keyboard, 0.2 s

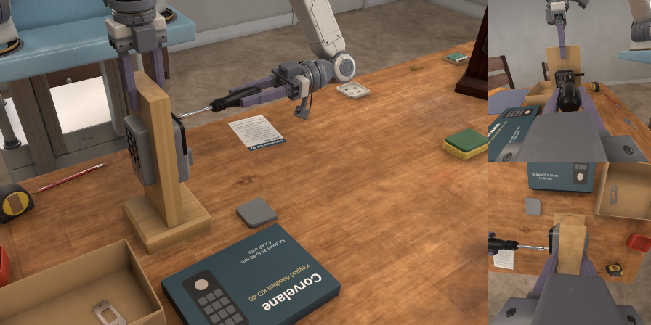R -165 365 667, 0 100 0, -85 0 -53, 35. L -9 424 782, -85 0 -52, -52 -1 85, 33. Camera 649, 0 60 80, 100 1 0

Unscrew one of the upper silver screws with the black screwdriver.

R> x10 L> a4 s3 i5 j3 x10
